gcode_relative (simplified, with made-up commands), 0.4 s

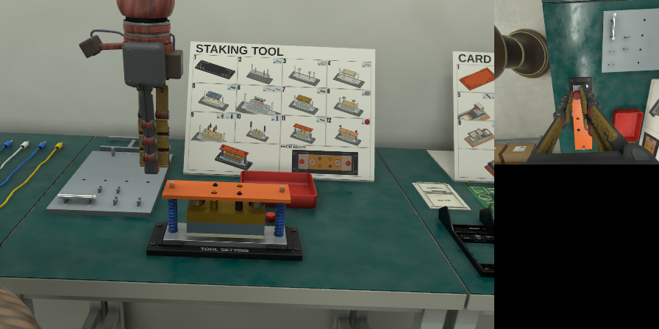R 543 -34 958, 1 0 -100, 97 22 1, 16. Camera -103 -322 1246, 90 20 -39, 23 -97 4

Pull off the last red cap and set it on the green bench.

G91 G1 X-30.6 Y28.8 Z-64.0 A0.0 B0.0 C0.0 S8.8
